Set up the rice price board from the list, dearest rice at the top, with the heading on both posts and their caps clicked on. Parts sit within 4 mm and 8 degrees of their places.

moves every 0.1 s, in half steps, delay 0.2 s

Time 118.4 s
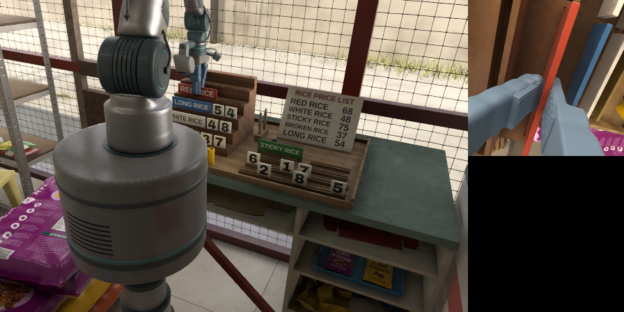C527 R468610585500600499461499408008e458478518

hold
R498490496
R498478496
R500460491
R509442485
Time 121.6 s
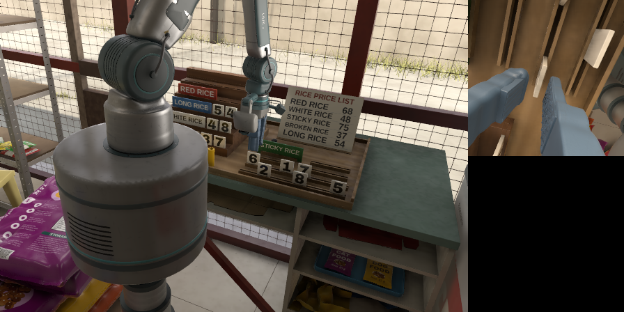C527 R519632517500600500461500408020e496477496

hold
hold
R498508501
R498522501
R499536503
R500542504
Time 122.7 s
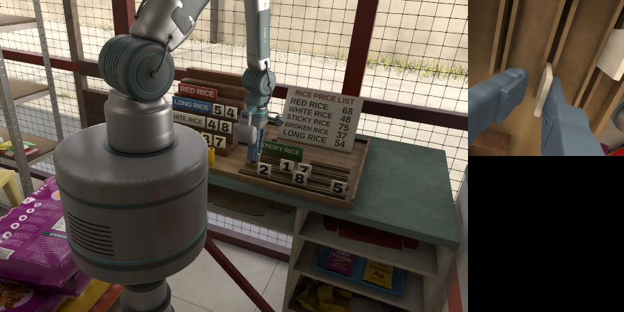C527 R519642518500600500461500408020e502485502

R500498500500500500480
hold
hold
hold
R497498499
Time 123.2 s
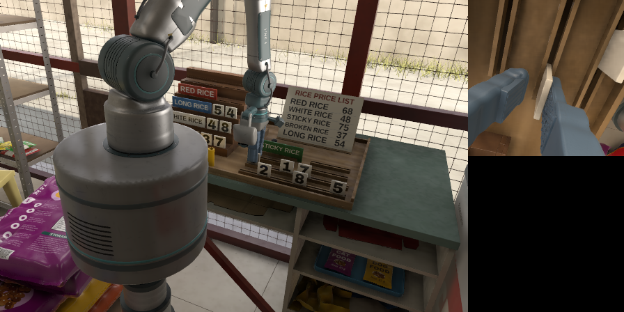C527 R519642518499600500461500408007e502485502

hold
R497490499
R497478499
R496460500
R495438502
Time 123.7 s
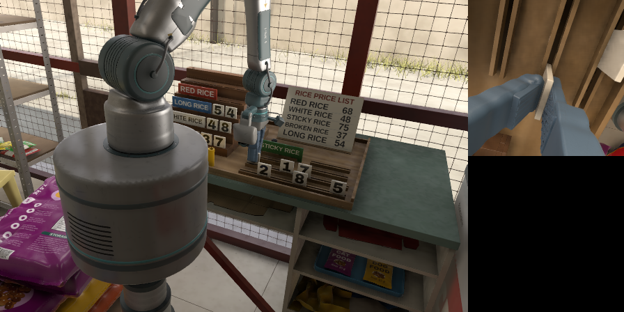C527 R519640518500600500461500408005e501484501

R491418515
R484406529
R477408547
R468418562
R463432575
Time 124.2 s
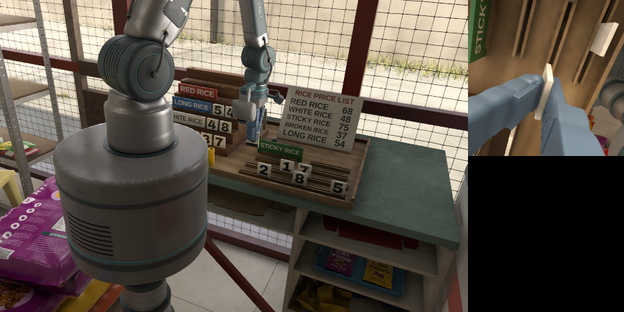C527 R516620524500600500461500408005e487470493

R459444586
R457454591
R456460594501500502500
R455464592
R456466594
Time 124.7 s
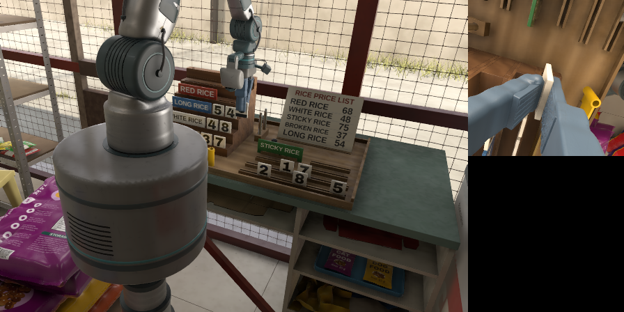C527 R506606546500600499460499408005e475467496

R455468592
R456474589
R462488578
R474510560
R483524536
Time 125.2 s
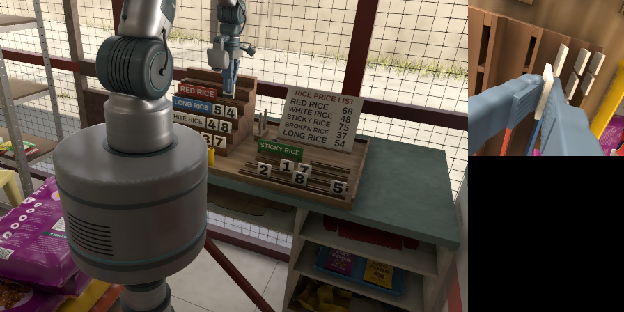C527 R495600570500600499460499408005e469470505

R493526514
R498516501
hold
hold
hold
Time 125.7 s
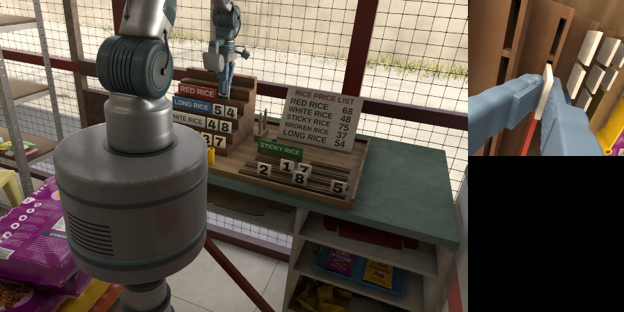C527 R492605575499600500460499408005e469474510

hold
hold
R501498497
hold
R500498496
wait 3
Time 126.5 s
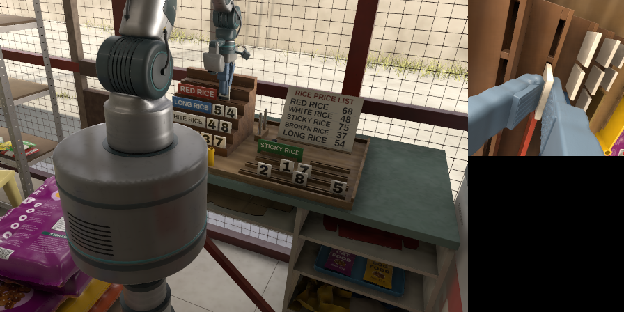C527 R493605574499600500460499408005e469474510

hold
R498500496
R498502496
R498506496
R499508498
R499510498
R499508498
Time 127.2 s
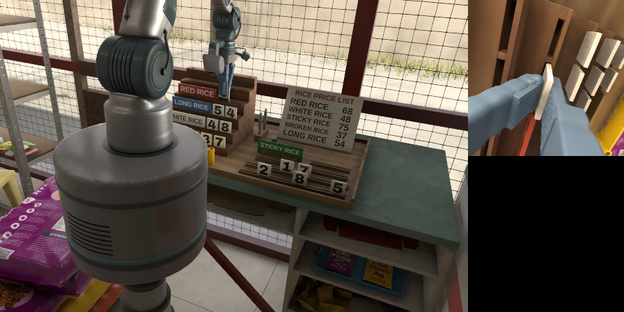C527 R493606574499600499460499408005e470474511

R499508498
R499508498
R499510498
R499506498
hold
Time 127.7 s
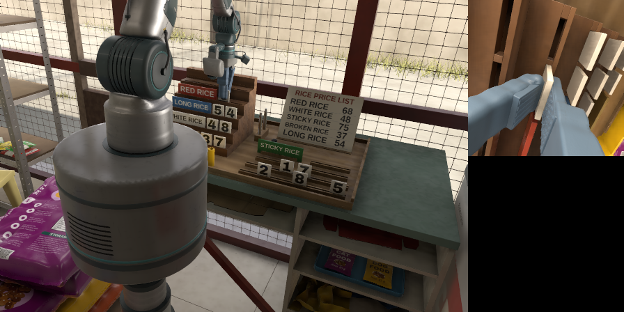C527 R492609574499600499460499408005e470476512

hold
R501498497500500500510
R501498497500500500508
hold
hold
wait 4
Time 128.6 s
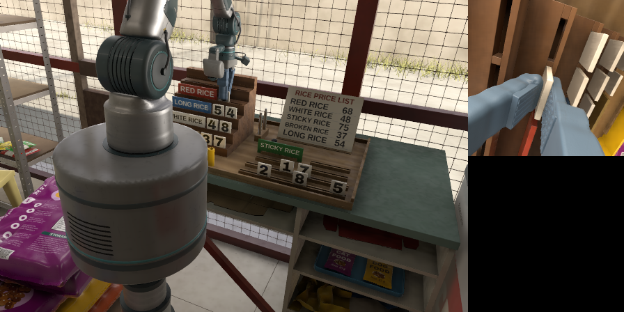C527 R493610574499600499460499408014e470476512

R498492496
R498480495
R499460492
R504440489
R519444470500500500506
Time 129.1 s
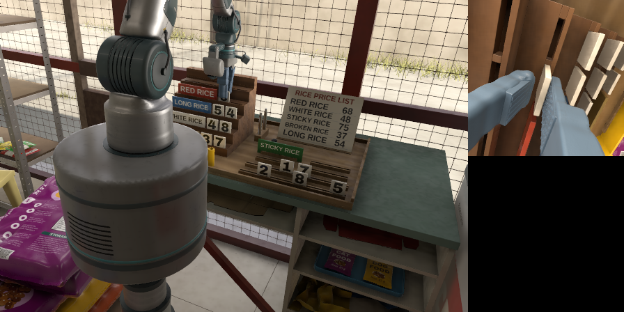C527 R492606574499600499460499408014e469474510

R539472439
R555502417
R561518410
R559524411
R559528411
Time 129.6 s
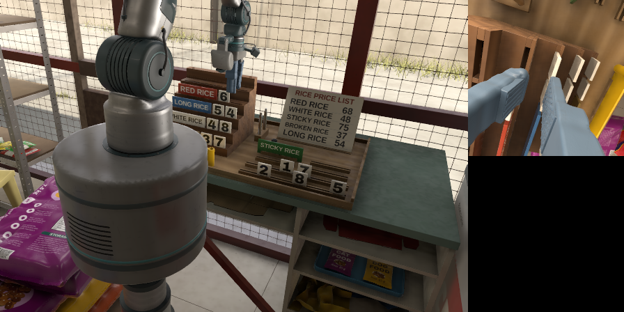C527 R503601559499600500461499408020e473468499

R559528411
R558526409
R557526410
R557526412
R557526412
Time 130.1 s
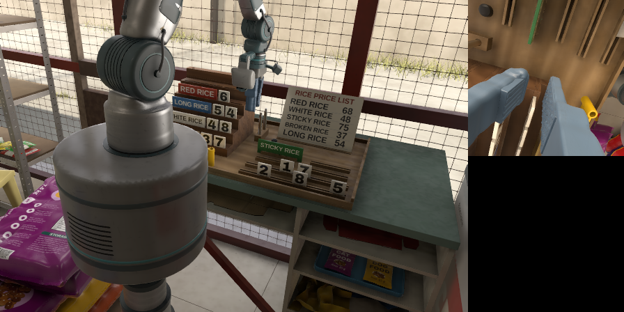C527 R519609535499600500461499408020e483467492

R557526412
R557526412
R559528411
R558528412
R557526412
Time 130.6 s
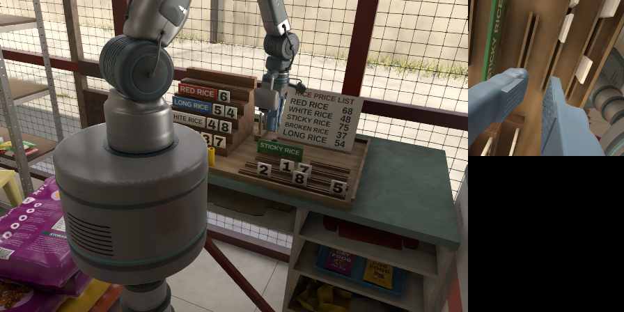C527 R535616513499600500461499408020e495470484

R556526414498500496500
R554530418
R545536432
R533542451
R520540472
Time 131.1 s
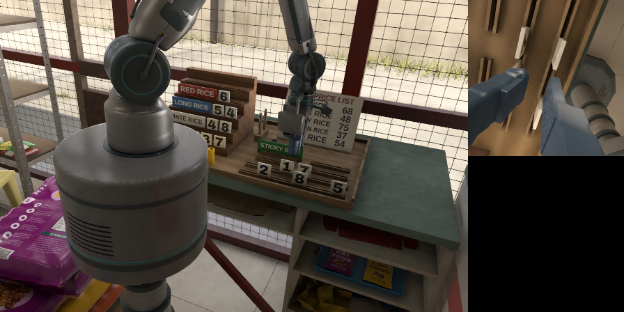C527 R549625491499600500461500408020e508475474

R505530487
R498518496
hold
hold
hold
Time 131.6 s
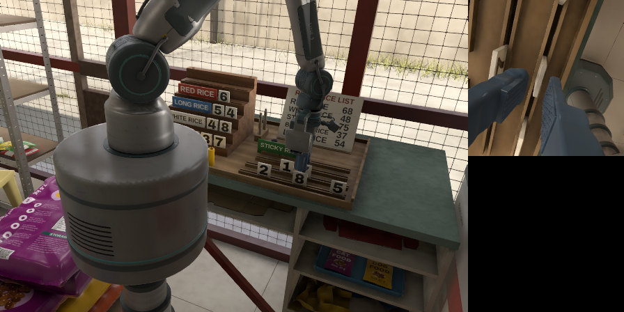C527 R552632488500600499461499408020e514481474

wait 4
R498508501
R496520502
R497534503502500499500
R500540504
R502534504
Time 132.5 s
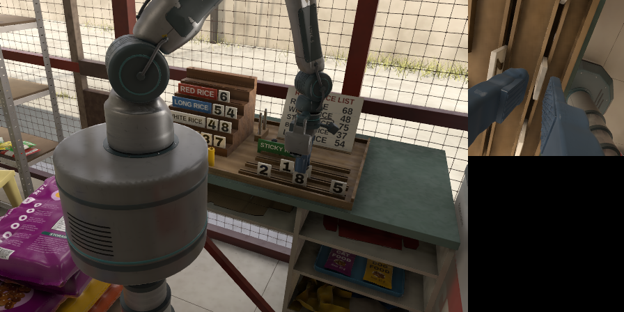C527 R552635488500600499461499408020e517484475

R499522503
R497510499500500500500
hold
R497498499
R498496501500500500480
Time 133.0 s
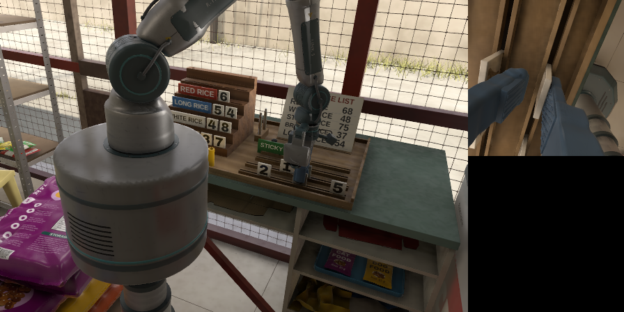C527 R552642489500600500461500408020e521488477

hold
hold
R497498499
hold
hold
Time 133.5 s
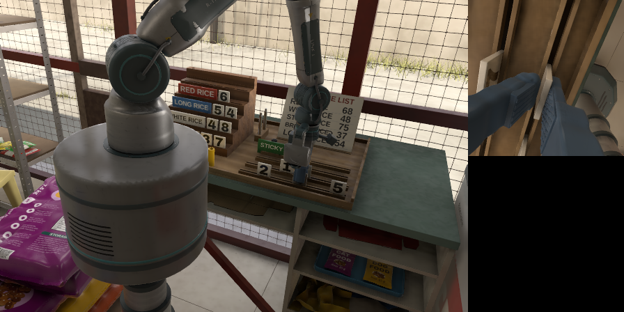C527 R552642489500600500461500408005e521488477

R497496499
R497484499
R496470502
R490452511
R481440526
R468438551
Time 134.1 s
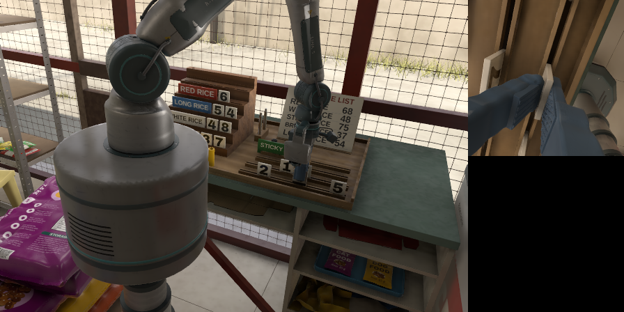C527 R552638489500600500461500408005e517484476

R455446572
R448454586
R444458588
R446458587
R446460587
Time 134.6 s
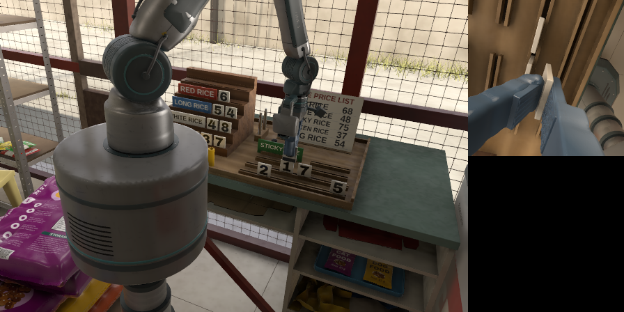C527 R542624506500600499461499408005e502475484

R447460589
R445460589
R445458589
R447458589
R447458589
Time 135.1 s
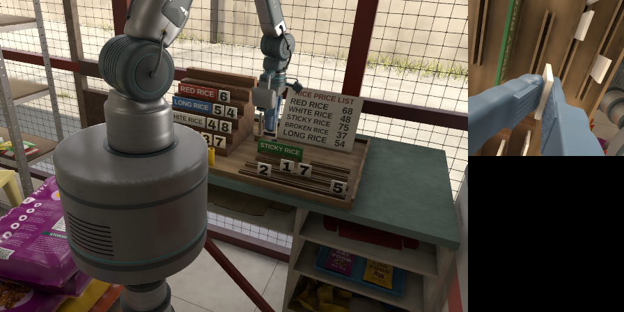C527 R528614529500600499461499408005e488470492

R446460587
R444460588
R446460587
R448464586501500502500
R452472580
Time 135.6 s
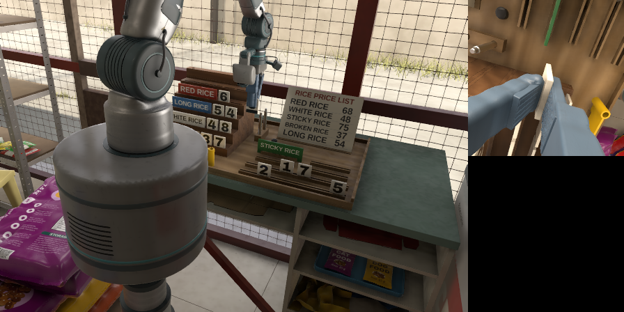C527 R514604552500600499461499408005e478469499

R461494565
R472514545
R485524522
R494522507
R499510498
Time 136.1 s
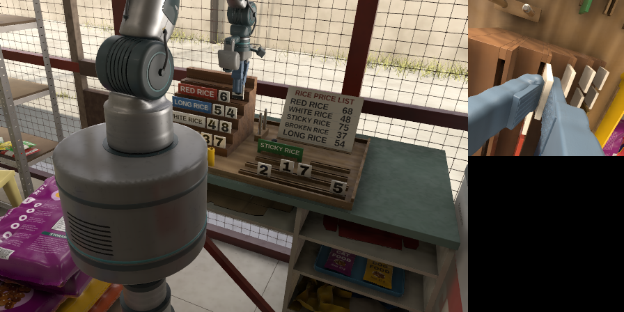C527 R504602569500600499461499408005e474473507

hold
hold
R499498498
hold
hold
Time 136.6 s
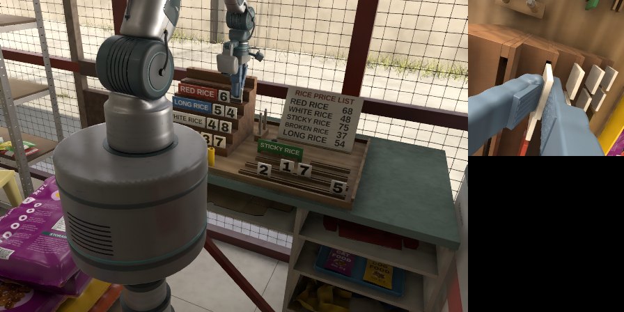C527 R504605570500600500461499408005e475474507

hold
R498500496
R500502496
R500504496
R499506498
R499508498
R499508498
R499508498
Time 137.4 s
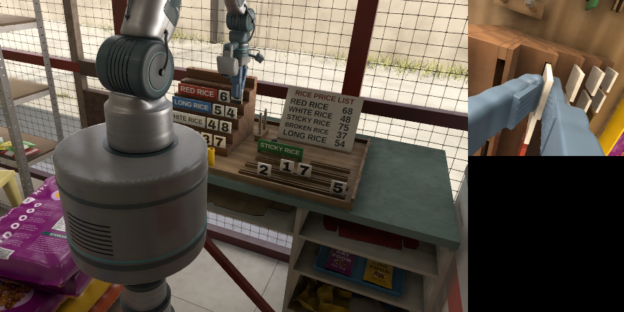C527 R504606569500600500461499408005e475474508

R499508498
R497510499
R499508498
R499504498
hold
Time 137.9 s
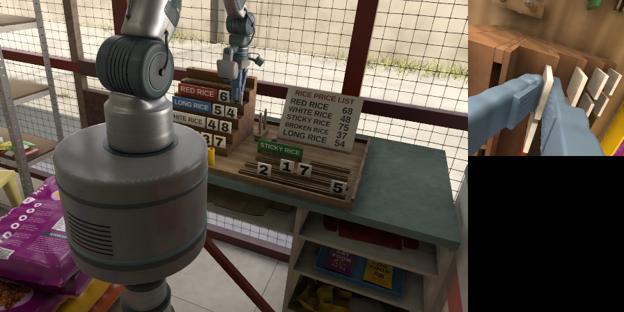C527 R504609569500600499461499408005e476476510

hold
R499500498500500500510
R499500498500500500508
hold
hold
R498492496
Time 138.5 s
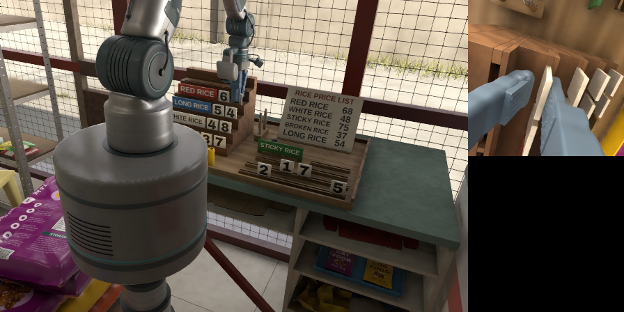C527 R504610569500600500461499408014e476476510

R498480496
R499460494
R503442492
R521450478
R549484457
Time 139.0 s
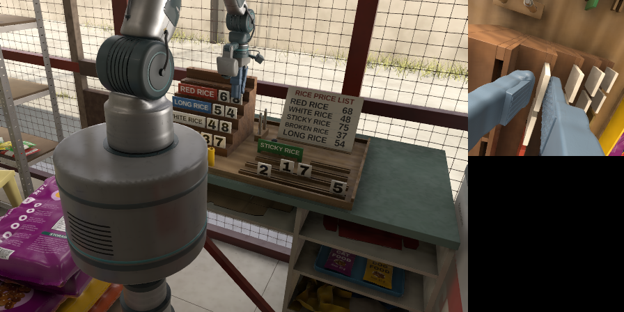C527 R504603569500600500461500408014e474472506

R568518442500500500506
R575536437
R572544436
R571546437
R569544437
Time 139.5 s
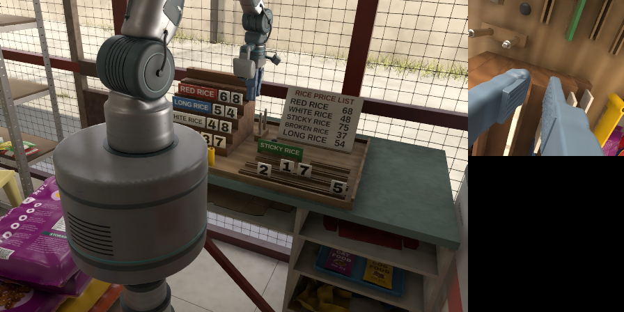C527 R521607555499600500461500408020e483473501

R569546437
R564552442
R556558449
R540560463
R525556476
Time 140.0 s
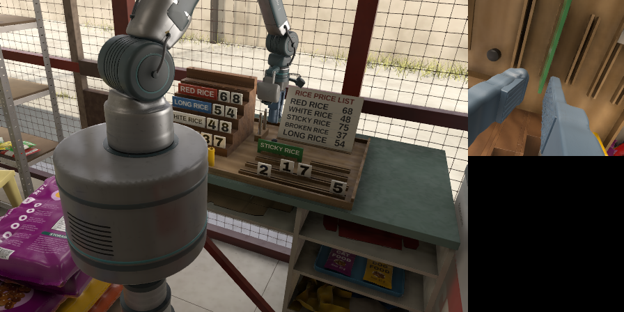C527 R538621540499600500461500408020e498480499

R510544487
R502530495
R499516498
hold
R497500499
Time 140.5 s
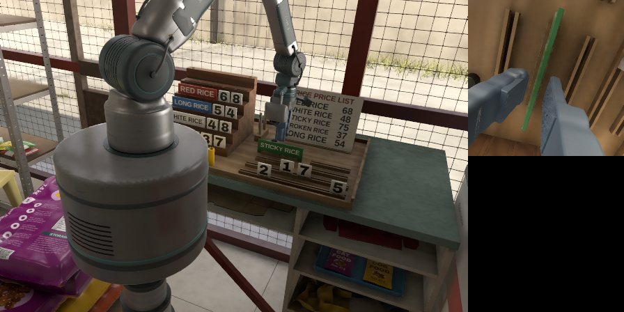C527 R542632537499600500461500408020e504487502

R497498499
hold
R498502501
R498514501
R497528503
R500538504
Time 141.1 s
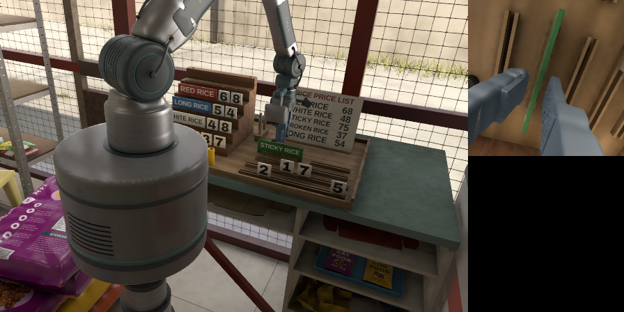C527 R542633537500600500461500408020e505488502

R500538504
R498530501
R498516501
R498504501
hold
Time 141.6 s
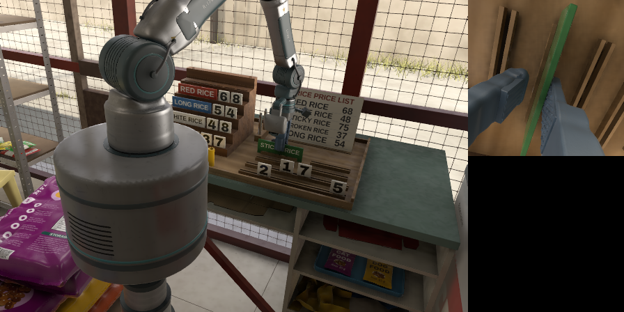C527 R542642538499600500461499408020e508494506

R497498499502500499480
hold
hold
R497496499
R497494499
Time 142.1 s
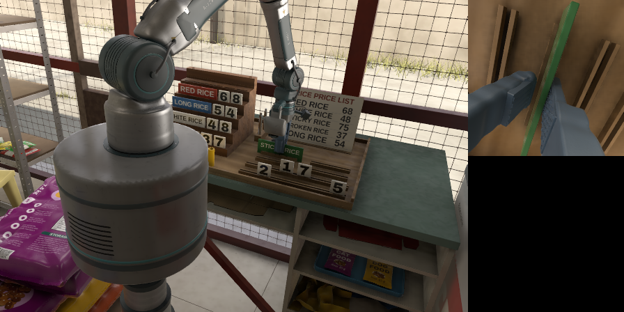C527 R542643538500600501461500408005e509494506

R497482499
R497468499
R497444499
R496422500
R490400502
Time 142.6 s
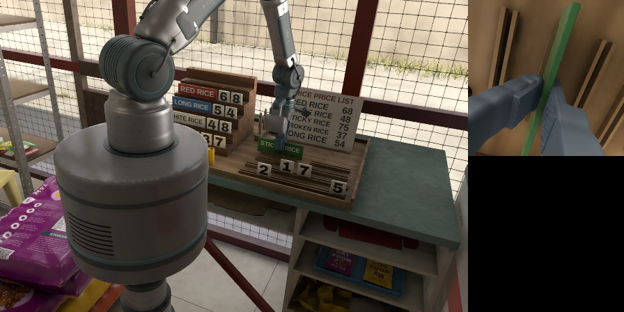C527 R542638538500600501461500408005e506490504

R480392509
R463396520
R447406529
R430422539
R417436545
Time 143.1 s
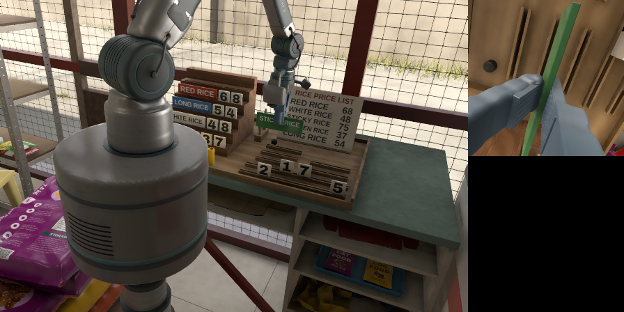C527 R537613541500600501461501408005e492474496

R409452551
R407462556
R408468560499500503500
R410468563
R411470567
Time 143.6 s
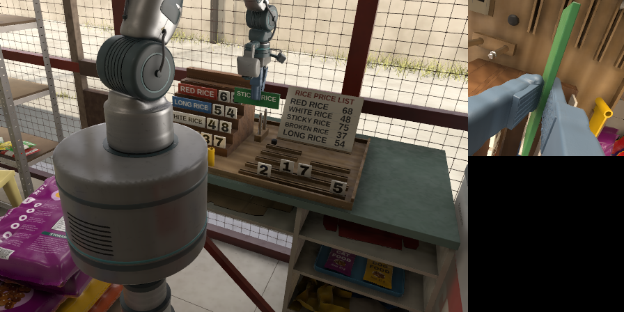C527 R515599554501600500461500408005e477468497

R415468570
R419468575
R423470578
R423470579
R426472580
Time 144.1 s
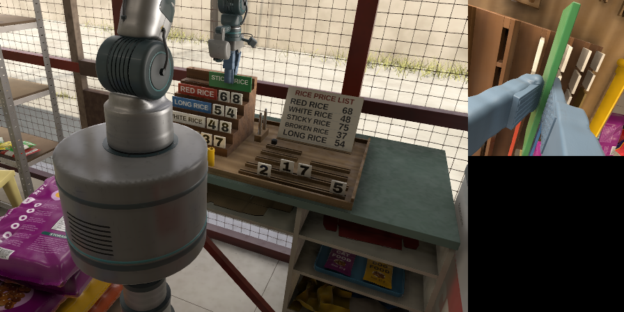C527 R493592572500600499460499408005e466468503

R427480578
R434496573
R450520555500498500500
R469538533
R488538512
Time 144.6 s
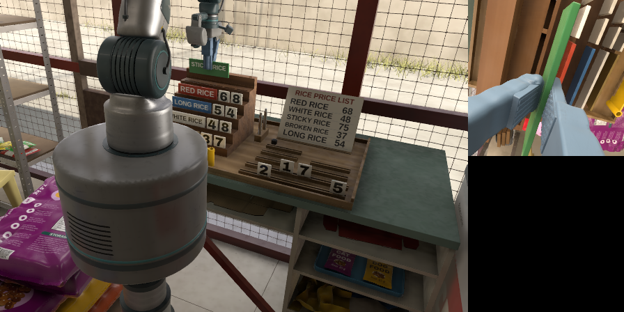C527 R475588593500600499461499408005e459475514

R498526501
R501512497
hold
R501498497
hold
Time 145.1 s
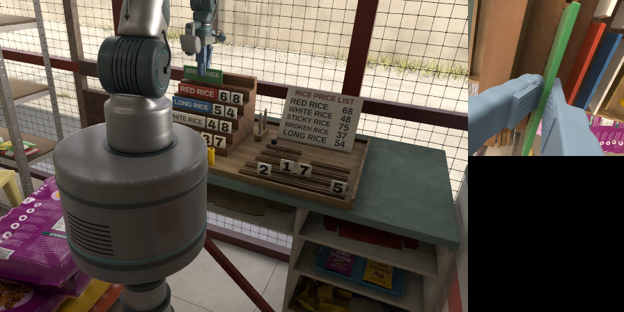C527 R472596596500600499461499408005e459478518

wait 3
R503498497
hold
hold
R500496496
hold
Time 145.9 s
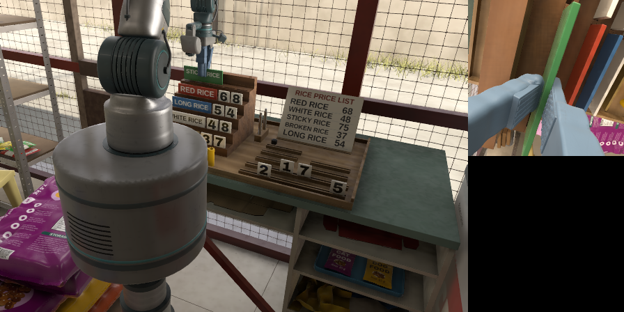C527 R472596596500600499461499408005e459478518

hold
R501498497501502502500
R500500496
R500504496
R501506497
